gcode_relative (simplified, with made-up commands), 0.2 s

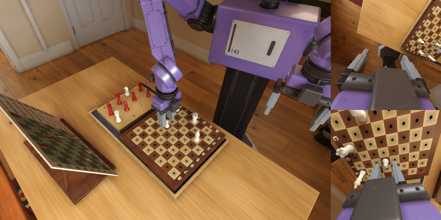R 487 -177 80, 0 0 -100, 97 -26 0, 35. L 469 162 270, 0 0 -100, 0 -100 0, 94. Camera 911 60 640, -60 -34 -72, -50 87 0

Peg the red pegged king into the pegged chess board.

T1 G91 G1 X4.5 Y-23.3 Z29.3
